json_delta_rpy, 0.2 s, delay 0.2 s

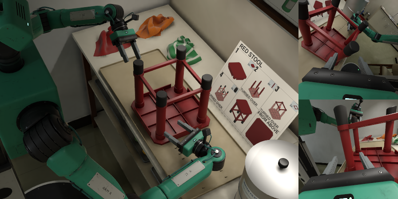R 557 -169 123, -32 95 0, 95 32 0, 71. L 533 148 261, 2 -80 -60, -87 -30 38, 67. Base. Camera -1 -1039 1378, 32 61 -73, 89 -46 0

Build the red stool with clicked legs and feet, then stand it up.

{"left": {"position": {"x": 4.1, "y": 2.2, "z": -21.5}, "rotation": {"roll": -6.2, "pitch": -3.4, "yaw": -4.7}, "grip": 0.64}}
